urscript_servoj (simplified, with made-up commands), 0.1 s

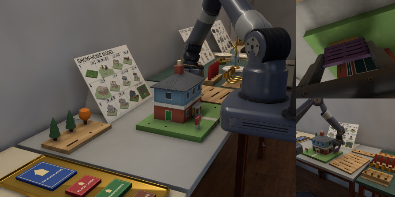R joints 42 61 79 17 54 -142, 432 -263 62, 1 31 -95, -100 3 0, 80. Torso joints 591. Base. Camera -77 1117 509, 44 -85 -30, -89 -45 -1
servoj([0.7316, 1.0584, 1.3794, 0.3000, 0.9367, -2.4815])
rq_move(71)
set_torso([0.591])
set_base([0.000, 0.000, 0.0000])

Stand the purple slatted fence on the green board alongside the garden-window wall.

servoj([0.7307, 1.0705, 1.3770, 0.3025, 0.9273, -2.4842])
rq_move(93)
